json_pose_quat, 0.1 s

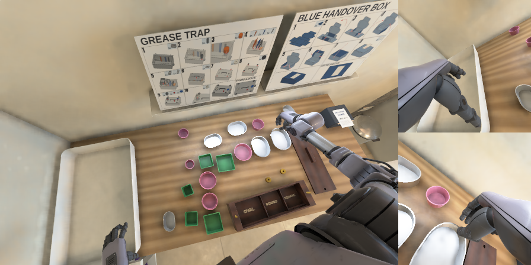R 304 -630 876, -11 4 -99, 93 -34 -12, 16, tips 15 31 124, 22 63 126, 5 62 125, -11 40 66, -27 37 60. L 224 271 1001, 12 0 -99, -99 0 -12, 96, tips 15 12 123, 26 -105 124, 5 -106 125, -16 -106 122, -40 -102 103. Base. Head -31 68. Camera 209 -30 1731, 33 -20 -92, -52 -85 0
{"right": {"position": [0.304, -0.630, 0.876], "rotation": [0.049, -0.818, -0.572, 0.035], "gripper": 0.016, "thumb": [0.015, 0.031, 0.124], "index": [0.022, 0.063, 0.126], "middle": [0.005, 0.062, 0.125], "ring": [-0.011, 0.040, 0.066], "little": [-0.027, 0.037, 0.060]}, "left": {"position": [0.224, 0.271, 1.001], "rotation": [0.044, -0.705, 0.706, -0.044], "gripper": 0.096, "thumb": [0.015, 0.012, 0.123], "index": [0.026, -0.105, 0.124], "middle": [0.005, -0.106, 0.125], "ring": [-0.016, -0.106, 0.122], "little": [-0.040, -0.102, 0.103]}, "base": [0.000, 0.000, 0.000], "head": [-0.548, 1.179]}

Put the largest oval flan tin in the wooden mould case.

{"right": {"position": [0.305, -0.631, 0.871], "index": [0.022, 0.063, 0.125], "ring": [-0.011, 0.040, 0.065], "little": [-0.027, 0.037, 0.059]}, "left": {"position": [0.224, 0.271, 1.000]}, "head": [-0.545, 1.179]}
